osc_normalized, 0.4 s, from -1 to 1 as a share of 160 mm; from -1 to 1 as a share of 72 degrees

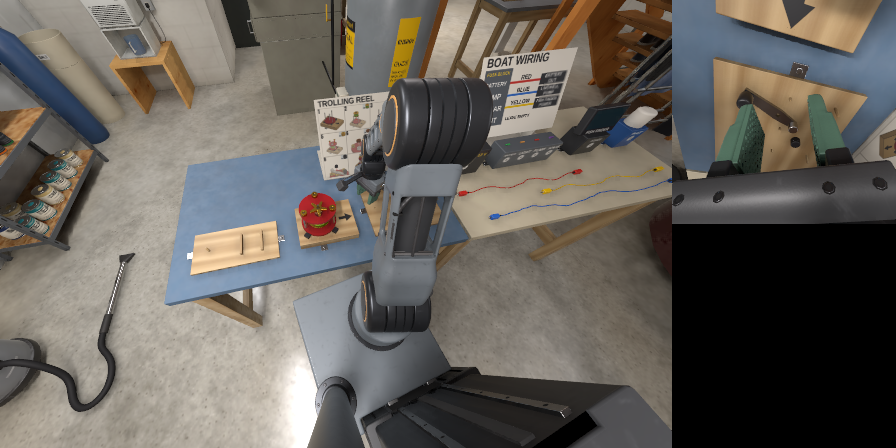R 409 -136 953, -1 1 -100, 96 28 0, 41. Base. Head -22 58. Camera 4 141 1536, 49 -20 -85, -37 -93 0

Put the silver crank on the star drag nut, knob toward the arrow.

[-0.003, -0.470, -0.330, 0.005, 0.001, 0.419, 0.19, 0.000, 0.000, 0.000, 0.000, 0.000]
